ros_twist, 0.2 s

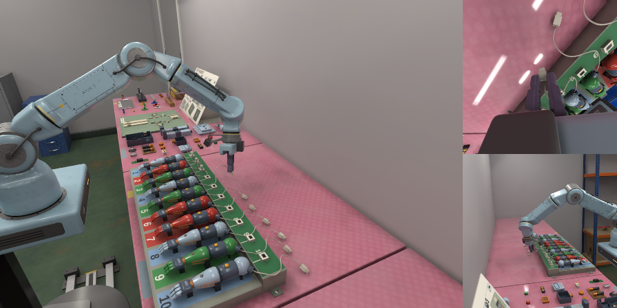R 657 -65 46, -16 -28 -94, -54 -78 33, 11. Base. Camera 360 -822 492, 33 84 -44, 92 -38 -3

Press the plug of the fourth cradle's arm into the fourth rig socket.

twist: {linear: {x: -0.025, y: 0.016, z: 0.032}, angular: {x: 0.39, y: 0.45, z: 0.35}}
gripper: {position: 0.000}
cmd_vel: {linear: {x: 0.000, y: 0.000}, angular: {z: 0.00}}
